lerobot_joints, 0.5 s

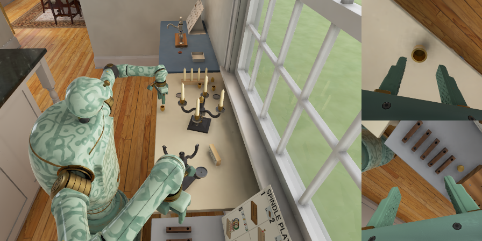R joints 141 64 -99 106 -122 145 -69, 414 -342 338, 0 0 -100, 83 -56 0, 69. L joints 133 97 -124 103 -129 109 -3, 369 547 91, -1 0 -100, -42 91 1, 47. Torso joints 269. Base. Camera 426 -672 1023, 4 74 -68, 100 -5 0
{"right_j1.pos": 141.4, "right_j2.pos": 64.2, "right_j3.pos": -99.3, "right_j4.pos": 106.0, "right_j5.pos": -122.4, "right_j6.pos": 145.4, "right_j7.pos": -69.1, "right_grip.pos": 62, "left_j1.pos": 133.0, "left_j2.pos": 97.2, "left_j3.pos": -124.0, "left_j4.pos": 103.2, "left_j5.pos": -129.3, "left_j6.pos": 109.1, "left_j7.pos": -2.7, "left_grip.pos": 43, "t1.pos": 269.2, "forward.pos": 0.0, "left.pos": 0.0, "turn_left.pos": 0.0}

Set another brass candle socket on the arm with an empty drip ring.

{"right_j1.pos": 141.0, "right_j2.pos": 64.2, "right_j3.pos": -99.2, "right_j4.pos": 106.1, "right_j5.pos": -122.4, "right_j6.pos": 145.0, "right_j7.pos": -68.8, "right_grip.pos": 62, "left_j1.pos": 125.6, "left_j2.pos": 95.5, "left_j3.pos": -124.8, "left_j4.pos": 102.3, "left_j5.pos": -124.3, "left_j6.pos": 97.8, "left_j7.pos": 3.2, "left_grip.pos": 43, "t1.pos": 271.1, "forward.pos": 0.0, "left.pos": -0.1, "turn_left.pos": 0.0}
